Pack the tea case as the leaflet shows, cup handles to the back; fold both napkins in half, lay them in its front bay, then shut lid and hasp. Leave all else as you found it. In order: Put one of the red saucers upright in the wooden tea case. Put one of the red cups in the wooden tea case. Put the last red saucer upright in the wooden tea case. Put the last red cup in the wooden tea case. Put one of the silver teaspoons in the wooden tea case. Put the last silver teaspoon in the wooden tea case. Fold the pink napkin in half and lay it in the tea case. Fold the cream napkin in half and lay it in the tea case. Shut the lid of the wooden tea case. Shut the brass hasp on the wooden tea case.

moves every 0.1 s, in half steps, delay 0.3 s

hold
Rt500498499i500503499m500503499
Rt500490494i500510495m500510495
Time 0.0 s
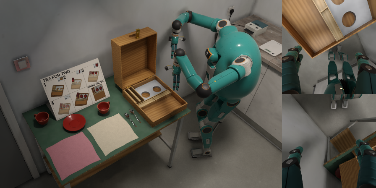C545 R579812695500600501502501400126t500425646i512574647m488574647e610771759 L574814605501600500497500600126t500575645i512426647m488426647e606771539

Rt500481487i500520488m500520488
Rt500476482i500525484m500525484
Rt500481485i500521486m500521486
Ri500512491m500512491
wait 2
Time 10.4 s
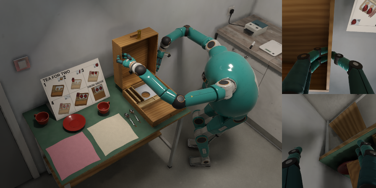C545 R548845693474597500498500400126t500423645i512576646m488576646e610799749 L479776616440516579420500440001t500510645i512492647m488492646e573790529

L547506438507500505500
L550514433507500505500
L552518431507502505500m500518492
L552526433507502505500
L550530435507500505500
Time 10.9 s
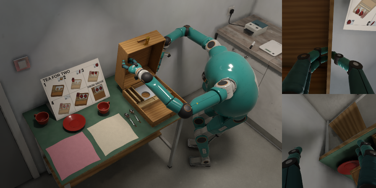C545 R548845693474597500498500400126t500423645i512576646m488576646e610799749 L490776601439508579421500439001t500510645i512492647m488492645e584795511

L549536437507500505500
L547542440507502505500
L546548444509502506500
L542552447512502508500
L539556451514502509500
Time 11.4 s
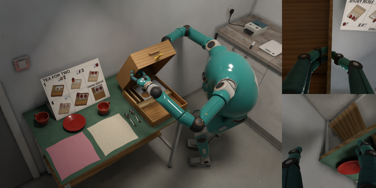C545 R548845692474597500498500400126t500423645i512576646m488576646e610799749 L504784582439498579421500439001t500510645i512492647m488492645e602808497

L537556458514502511500
L528548468514502511500
L522540475512500508500
L517532482507500507500
L512524489505502505500
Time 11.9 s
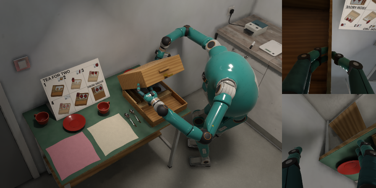C545 R548845692474597500498500400126t500423645i512576646m488576646e610799749 L515798568440483578421500439001t500510645i512492647m488493645e617834500

L509518494505502503500
L507516495504500501500
L507514496504500501500
L505512497502502502500
L504510499502502502500
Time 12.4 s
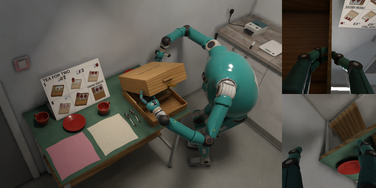C545 R548845692474597501498500400126t500423645i512576646m488576646e610799749 L519805563441474577421500439001t500510645i512492647m488492645e622844505

L504508501
L502504502i500521489m500517493
hold
hold
R478504500500496500500
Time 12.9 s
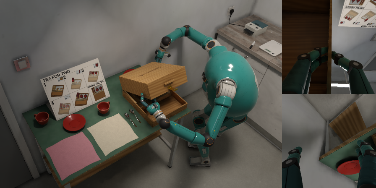C545 R548845692474597501498500400126t500423645i512576646m488576646e610799749 L520808561442471576421500439001t500510645i512492647m488492645e624848507

R453506499500494500500
R431510493500492500500
R415512484500490500500
R412510468
R417508453
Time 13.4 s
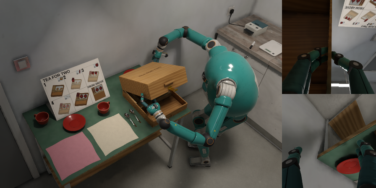C545 R538846692475597499502500400126t500423645i512576646m488576646e604801745 L520808561442471576421500439001t500510645i512492647m488492646e624848507

R420508444
R421508442t500497498i500503498m500503498
R432508446500498502500
R442506454
R447506459t500492495i500508495m500508495
